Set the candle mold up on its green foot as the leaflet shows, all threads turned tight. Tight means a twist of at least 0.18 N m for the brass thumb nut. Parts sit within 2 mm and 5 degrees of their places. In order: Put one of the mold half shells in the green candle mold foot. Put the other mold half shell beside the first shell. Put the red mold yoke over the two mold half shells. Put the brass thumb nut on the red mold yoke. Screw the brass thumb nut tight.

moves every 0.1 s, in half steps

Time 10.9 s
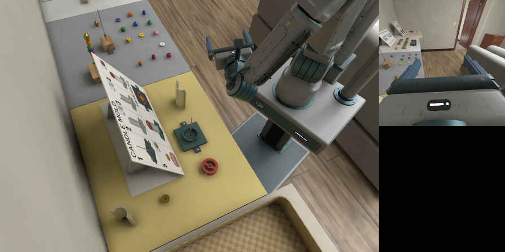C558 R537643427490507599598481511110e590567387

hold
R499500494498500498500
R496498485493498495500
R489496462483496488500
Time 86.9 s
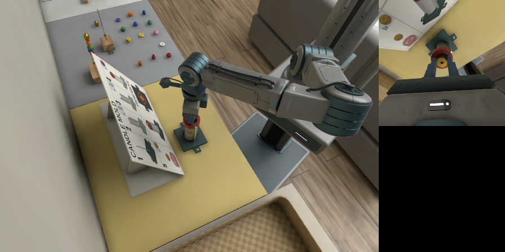C558 R510685372500600500517500598027e586612331

R500500498500502500500
hold
hold
R500500498500500500523
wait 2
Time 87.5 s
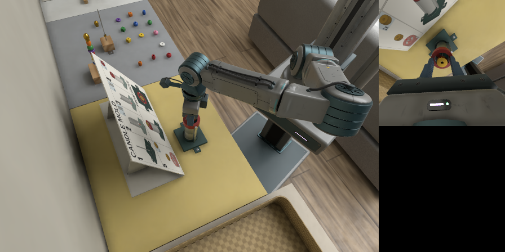C558 R510685372500600500518500598050e586612331

hold
R500496502
R500490502
R500472502
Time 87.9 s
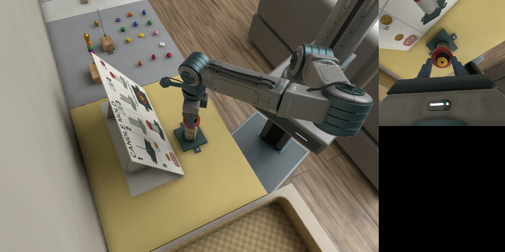C558 R510684372500600500518500598050e587612331

R500446500
R504426501499488504500
R511418506497472508500e538452521
R521426509496450514500e553444527
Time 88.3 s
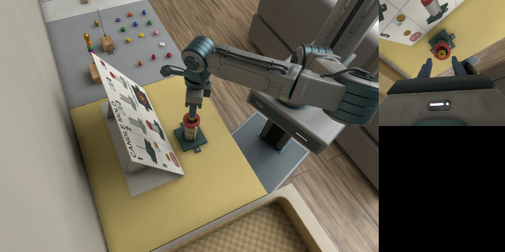C558 R511670373497600499508501600050e592604334

R528448514497430522500e572436534
R532470514500418528500e581436541
R534488515504416531500e583442545
R531498512507426527500e571452546
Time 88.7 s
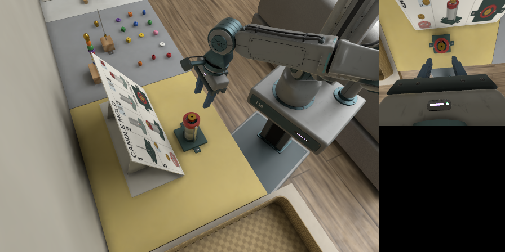C558 R518662375480598493453497588050e608591343

R525500509507442521500e553464539
R515500506504462515500e533478524
R506500503503482506500e515490512
hold
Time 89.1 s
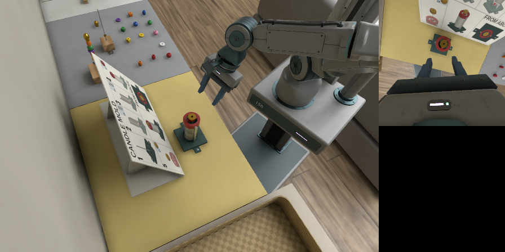C558 R521662377472595489429487570050e616585349

R500500500500500500500
hold
hold
hold
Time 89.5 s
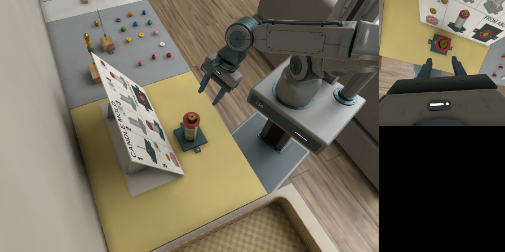C558 R522662377472595489429487569050e616585349

hold
hold
hold
hold
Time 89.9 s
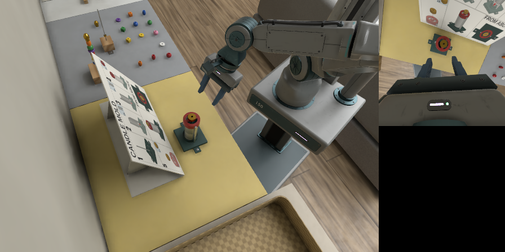C558 R521662377472595489429487570050e616585349

hold
hold
hold
hold
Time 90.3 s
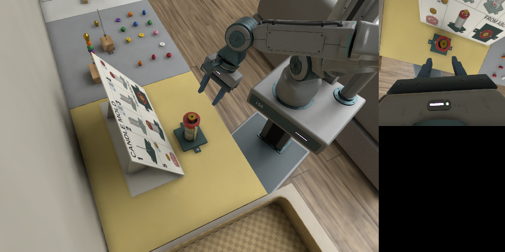C558 R521662377472595489429487570050e616585349

done
